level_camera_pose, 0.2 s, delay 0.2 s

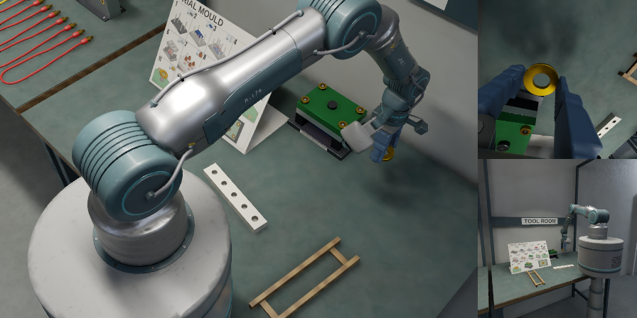R 348 1047 833, -7 99 -9, -65 -11 -75, 55. Base. Camera 1156, 0 79 62, 100 0 0
R587762458493599491435489425055 B500500500

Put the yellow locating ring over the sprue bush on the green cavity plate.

R576755475493599491435489425047
